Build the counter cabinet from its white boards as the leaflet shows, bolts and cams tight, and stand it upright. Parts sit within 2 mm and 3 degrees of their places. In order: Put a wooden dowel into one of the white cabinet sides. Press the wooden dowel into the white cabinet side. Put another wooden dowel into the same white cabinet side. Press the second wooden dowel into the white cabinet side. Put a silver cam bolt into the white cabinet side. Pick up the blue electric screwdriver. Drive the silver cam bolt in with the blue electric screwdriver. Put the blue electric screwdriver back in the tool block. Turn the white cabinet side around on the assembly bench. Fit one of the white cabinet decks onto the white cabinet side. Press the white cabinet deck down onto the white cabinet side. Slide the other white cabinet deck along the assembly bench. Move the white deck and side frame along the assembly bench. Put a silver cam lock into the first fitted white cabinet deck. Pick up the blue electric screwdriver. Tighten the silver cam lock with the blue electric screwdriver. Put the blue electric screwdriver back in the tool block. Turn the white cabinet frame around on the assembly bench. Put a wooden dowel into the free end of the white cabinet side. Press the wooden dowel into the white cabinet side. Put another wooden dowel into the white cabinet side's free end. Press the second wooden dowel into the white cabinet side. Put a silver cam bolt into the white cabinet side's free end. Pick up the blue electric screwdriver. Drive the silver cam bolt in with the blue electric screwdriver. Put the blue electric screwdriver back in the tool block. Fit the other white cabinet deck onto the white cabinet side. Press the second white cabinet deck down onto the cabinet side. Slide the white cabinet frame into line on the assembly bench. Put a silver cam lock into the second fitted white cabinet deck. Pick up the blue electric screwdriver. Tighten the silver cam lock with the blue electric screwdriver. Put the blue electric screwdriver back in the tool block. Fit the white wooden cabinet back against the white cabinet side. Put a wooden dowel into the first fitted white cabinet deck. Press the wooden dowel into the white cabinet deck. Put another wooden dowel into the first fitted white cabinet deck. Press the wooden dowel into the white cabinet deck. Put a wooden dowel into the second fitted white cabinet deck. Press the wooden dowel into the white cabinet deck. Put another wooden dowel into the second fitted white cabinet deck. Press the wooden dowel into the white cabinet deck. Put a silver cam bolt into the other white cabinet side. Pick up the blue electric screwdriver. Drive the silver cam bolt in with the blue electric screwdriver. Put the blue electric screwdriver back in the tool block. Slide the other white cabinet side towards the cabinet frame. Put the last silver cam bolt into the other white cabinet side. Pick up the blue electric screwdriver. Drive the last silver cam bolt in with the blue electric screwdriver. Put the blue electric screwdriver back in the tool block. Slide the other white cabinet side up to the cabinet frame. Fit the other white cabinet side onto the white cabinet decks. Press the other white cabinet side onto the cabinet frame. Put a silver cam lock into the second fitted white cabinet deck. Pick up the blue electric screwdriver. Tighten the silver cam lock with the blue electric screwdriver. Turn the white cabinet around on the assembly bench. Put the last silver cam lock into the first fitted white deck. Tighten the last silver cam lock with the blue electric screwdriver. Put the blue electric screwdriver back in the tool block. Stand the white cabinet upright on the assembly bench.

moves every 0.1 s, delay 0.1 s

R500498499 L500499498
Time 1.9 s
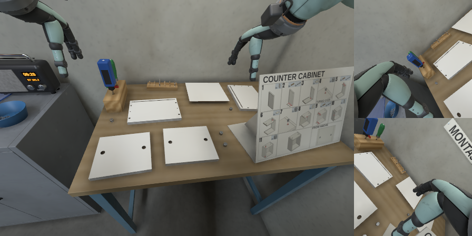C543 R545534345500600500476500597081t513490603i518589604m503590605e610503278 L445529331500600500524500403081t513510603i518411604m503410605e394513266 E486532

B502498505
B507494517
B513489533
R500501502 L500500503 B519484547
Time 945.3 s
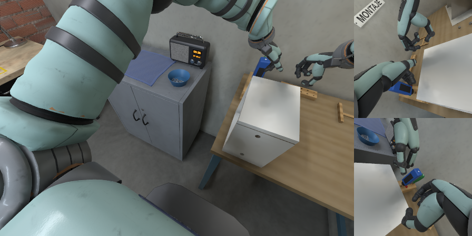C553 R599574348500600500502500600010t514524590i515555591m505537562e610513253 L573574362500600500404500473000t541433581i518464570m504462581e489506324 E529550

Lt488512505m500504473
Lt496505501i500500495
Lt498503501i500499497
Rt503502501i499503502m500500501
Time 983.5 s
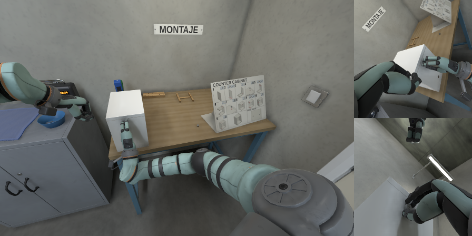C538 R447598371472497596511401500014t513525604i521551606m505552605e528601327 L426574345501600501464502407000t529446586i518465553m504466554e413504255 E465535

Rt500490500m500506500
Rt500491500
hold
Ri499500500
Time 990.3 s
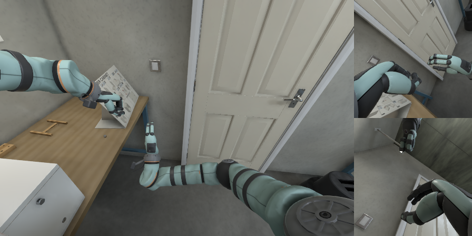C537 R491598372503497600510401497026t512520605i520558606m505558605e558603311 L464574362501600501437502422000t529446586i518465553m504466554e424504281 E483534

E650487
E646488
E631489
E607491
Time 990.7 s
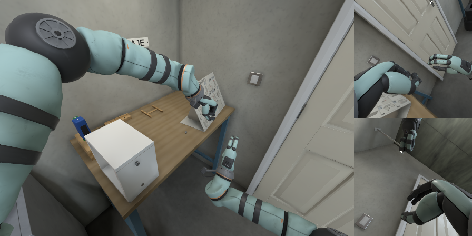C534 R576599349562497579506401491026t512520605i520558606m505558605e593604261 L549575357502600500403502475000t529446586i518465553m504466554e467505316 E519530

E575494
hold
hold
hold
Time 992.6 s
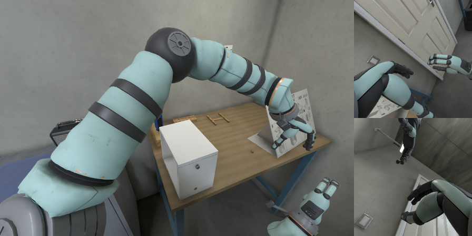C532 R610600318584497554503401489026t512520605i520558606m505558605e597605229 L586576335502600499400502508081t513510603i517412604m504411605e496506322 E538529

L496498501498496494500t500490501m500506500
L491498506496492489500m500506500
L484498513493488484500t500496500i500504500m500506500
L475498522491486481500t500496500m500503500
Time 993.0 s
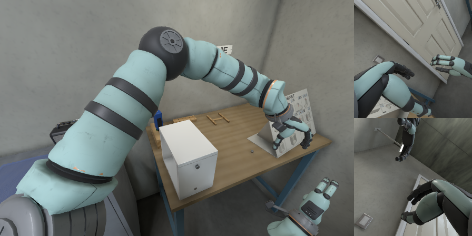C532 R609600318584497554503401489026t512520605i520558606m505558605e597605229 L584575337514599495401514499070t513501604i517420605m504417605e487506328 E538529

L466499532491485481500t499500500m500504500
L461499538491486482500
L459500540492488485500t500501500
L458500540493489489500
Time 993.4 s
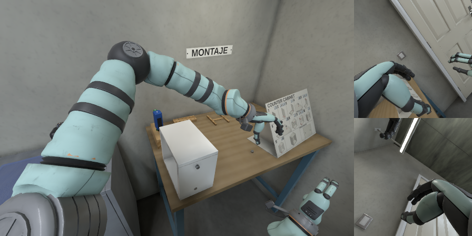C532 R610600318584497554503401490026t512520605i520558606m505558605e598605229 L571575351542590488411538475066t512500604i517422605m504421605e463516341 E538529

L458500538493491491500
L459500537494492493500
L458500538495493495500
L458500537496494497500
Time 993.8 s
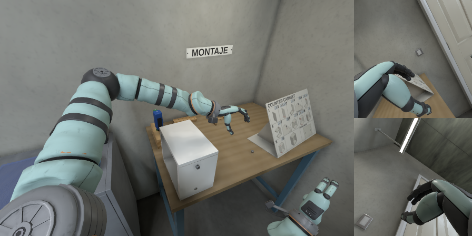C532 R610600318584497554503401490026t512520605i520558606m505558605e598605229 L553575368555583487421546459066t513500604i517422605m504421605e442529344 E538529

L458500536496495498500
L458500535496496499500e476518497
L458500535497496501500
L458500535498496503500
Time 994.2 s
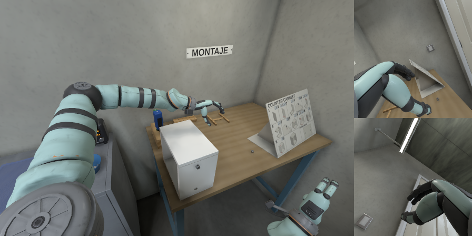C532 R610600318584497554503401490026t512520605i520558606m505558605e598605229 L535576385558580486426545450066t513500604i517422605m504421605e431536342 E538529

L458500534499497504500
L457500532499498506500
L456500531500498508500
L456501531501499509500
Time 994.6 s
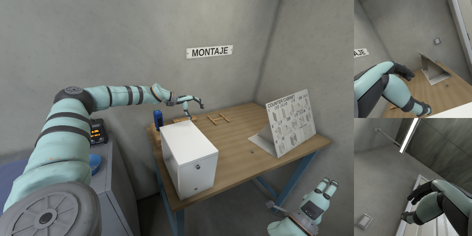C532 R610600318584497554503401490026t512520605i520558606m505558605e598605229 L515577401552584487425538447066t513500604i517422605m504421605e428536341 E538529

L455501530502499511500
L455502528503500513500
L454502526504501516500
L454503523505502519500
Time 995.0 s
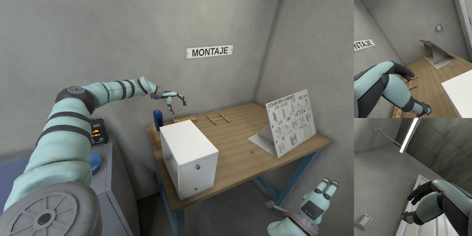C532 R610600318584497554503401490026t512520605i520558606m505558605e598605228 L495579414537592489419527447066t513500604i517422605m504421605e431536342 E538529

L453505519506502522500
L458507514507503522500
L468509507507503518500
L480508501505502513500
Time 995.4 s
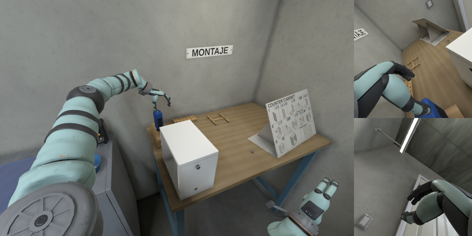C532 R610600318584497554503401490026t512520605i520558606m505558605e598605228 L475582423508600497412506452066t513500604i517422605m504421605e435536344 E538529

L491503499
hold
hold
hold
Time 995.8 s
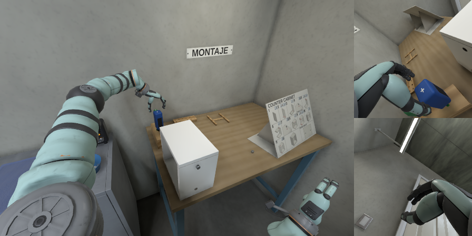C532 R610600318584497554503401490026t512520605i520558606m505558605e598605228 L471584424500600500412500453066t513500604i517422605m504421605e435536343 E538529

hold
L501498497
L502497496
L502497496
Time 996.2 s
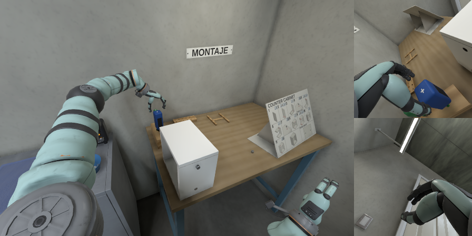C532 R610600318584497554503401490026t512520605i520558606m505558605e598605228 L471584423500600500412500453066t513500604i517422605m504421605e435535343 E538529

hold
hold
L500502498
L499507497500501500500
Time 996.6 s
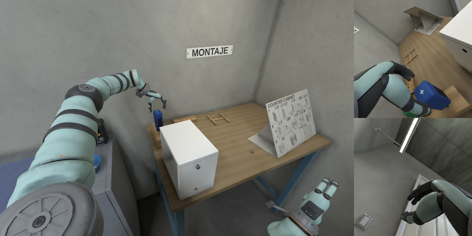C532 R610600318584497554503401490026t512520605i520558606m505558605e598605228 L471584423500600500412500453066t513500604i517422605m504421605e434535343 E538529

L499513497
L499517498
L500518498
L500519497
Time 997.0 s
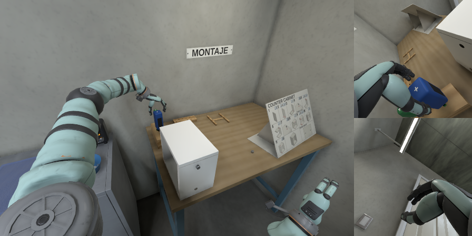C532 R610600318584497554503401490026t512520605i520558606m505558605e598605228 L471591423500600500411500454066t513500604i517422605m504421605e434539344 E538529

L500520497
L500519498
L500515498
L500510498
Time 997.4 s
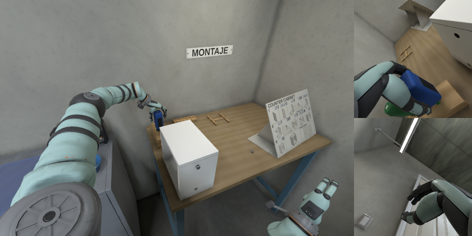C532 R610600318584497554503401490026t512520605i520558606m505558605e598605228 L471601423500600500411500454066t513500604i517422605m504421605e434543344 E538529

L500505498
hold
hold
Lt500499500i500503500m500503500
Li500505500m500505500
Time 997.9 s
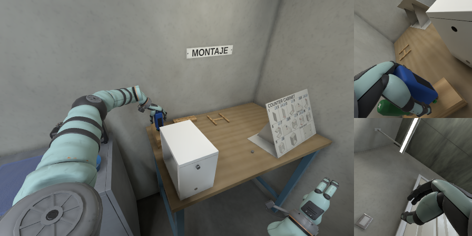C532 R610600318584497554503401490026t512520605i520558606m505558605e598605228 L471603423500600500411500454066t513500604i517422605m504421605e434544345 E538529

Lm500505500
Li500505500m500505500
Li500505500m500505500
Li500505500m500505500
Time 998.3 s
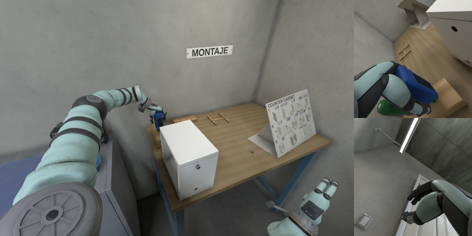C532 R610600318584497554503401490026t512520605i520558606m505558605e598605228 L471603423500600500411500454059t513499604i517428605m504427605e434544345 E538529

Li500505500m500505500
Li500505500m500505500
Li500499500m500505500
Lm500505500
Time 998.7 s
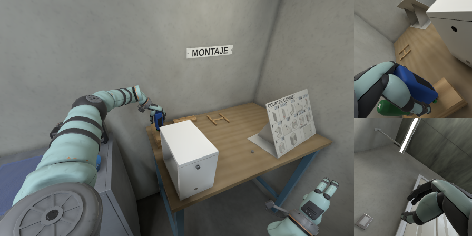C532 R610600318584497554503401490026t512520605i520558606m505558605e598605228 L471603423500600500411500454054t513499604i517433605m504433605e434544345 E538529

Lt500498500i501500500m500499500
Lt500490501i500507500m500501500
Lt501482500i500512499m500504499
Lt501478499i500514498m500508499
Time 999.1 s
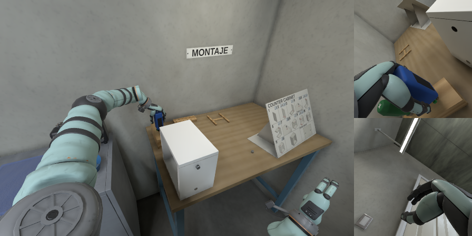C532 R610600318584497554503401490026t512520605i520558606m505558605e598605228 L471603423500600500411500454049t513495605i518434605m504434605e434544345 E538529

Lt501484498i500513497m500508498
Lt500486498i499520496m500515497
hold
Lt500487498
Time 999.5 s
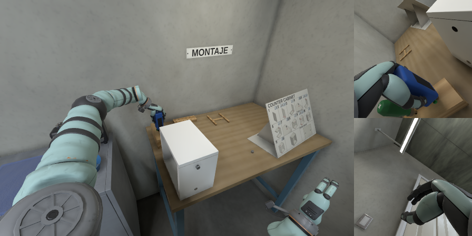C532 R610600318584497554503401490026t512520605i520558606m505558605e598605228 L471603423501600500411501454037t513486605i517436605m504436605e434544344 E538529

Lt500486497
L499497497
L499490497
L499481498
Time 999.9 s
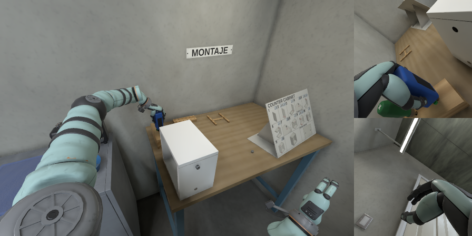C532 R610600318584497554503401490026t512520605i520558606m505558605e598605228 L471603423501600500411501454037t513487604i517438606m503438606e433543344 E538529

L499471497t500484498i500516496m500511497
L500464496
L500462497
L499461495
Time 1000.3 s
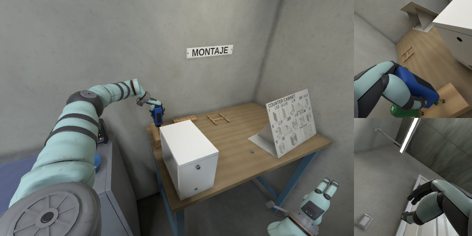C532 R610600317584497554503401489026t512520605i520558606m505558605e598605228 L471591423501600500411501454037t513488604i517438606m503438606e433537343 E538529

L491459486t499483497m501510496
L482457475
L474458465
L471462460
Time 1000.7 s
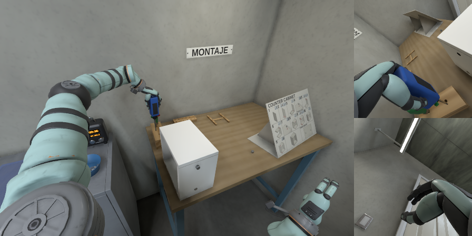C532 R610600317584497554503401490026t512520605i520558606m505558605e598605228 L465574416500600500411500454037t513488604i517439606m503439606e421528334 E538529

L475474465
L482486473
L492494485
hold
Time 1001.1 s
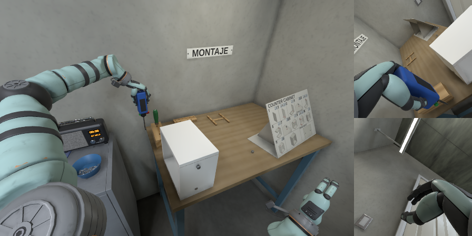C532 R610600318584497554503401489026t512520605i520558606m505558605e599605229 L456565404500600501411500454037t513488604i517439606m503439606e410528326 E538529

hold
hold
hold
L499497497
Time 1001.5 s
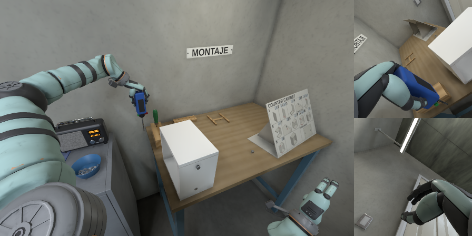C532 R610600318584497554503401490026t512520605i520558606m505558605e598605228 L455566403500600500411500454037t513488604i517439606m503439606e410527326 E538529

B500499501
B500496506
B500491514
B501485522
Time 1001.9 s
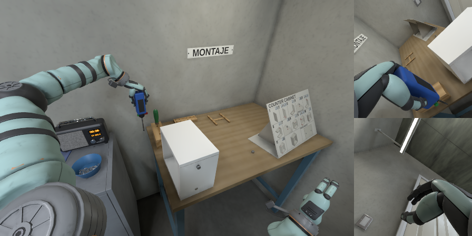C532 R610600317584497554503401490026t512520605i520558606m505558605e599605228 L455566403500600500411500454037t513488604i517439606m503439606e410527324 E538529

B501480530
B501475537
B501471543
B502467549
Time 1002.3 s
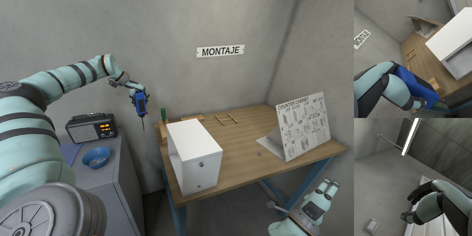C532 R610600317584497554503401490026t512520605i520558606m505558605e600605228 L456566403500600500411500454037t513488604i517439606m503439606e410527323 E538529

B503463556
B503459561
B503456566
B504454570
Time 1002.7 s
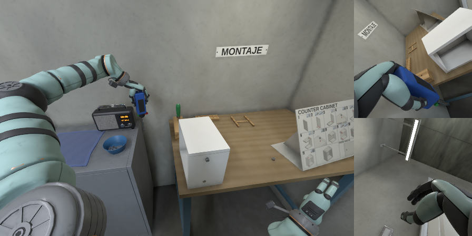C532 R610600317584497554503401490026t512520605i520558606m505558605e601605229 L456566403500600500411500454037t513488604i517439606m503439606e410527322 E538529

B505451574
B505448578
B505447580
Lt498483497i500515496 B505446581
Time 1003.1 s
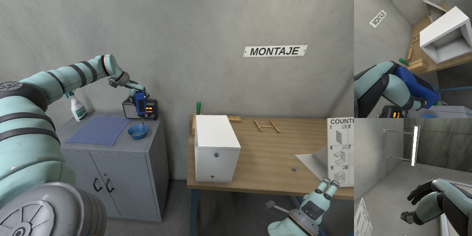C532 R610600318584497554503401490026t512520605i520558606m505558605e601605230 L456566403500600500411500454037t513488604i517439606m503439606e410527322 E538529

B505446582
B505445583
B505446582
B505446581
